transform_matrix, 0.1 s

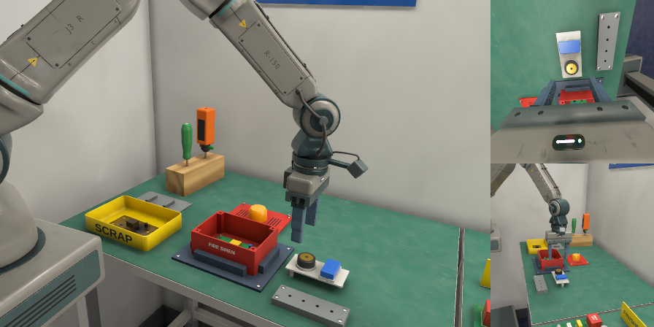R 395 -418 106, 0 0 -100, -99 11 0, 65. Base. Camera -272 -551 486, 87 34 -35, 38 -93 4
matrix: -0.113 -0.994 0.002 0.395 -0.994 0.113 0.002 -0.418 -0.002 -0.001 -1.000 0.106; gripper: 0.065
base: 0.000 0.000 0.000

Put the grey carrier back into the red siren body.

matrix: -0.112 -0.994 0.002 0.395 -0.994 0.112 -0.001 -0.428 0.000 -0.002 -1.000 0.097
